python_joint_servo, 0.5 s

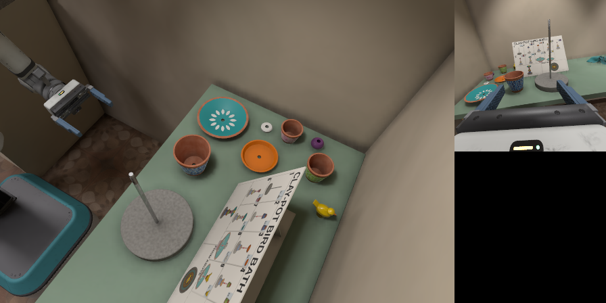R joints -68 42 127 -107 82 -8, 436 357 167, 99 -8 -7, -8 -100 -4, 110. Torso joints 478. Base. Camera 987 82 859, -22 46 -86, 88 48 3
arm.servo_j([-1.179, 0.736, 2.212, -1.866, 1.439, -0.143])
arm.gripper.move(0.110)
torso.move(0.478)
base.move(0.000, 0.000, 0.000)

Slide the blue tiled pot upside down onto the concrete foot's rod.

arm.servo_j([-0.976, 0.940, 1.978, -2.185, 1.367, -0.161])
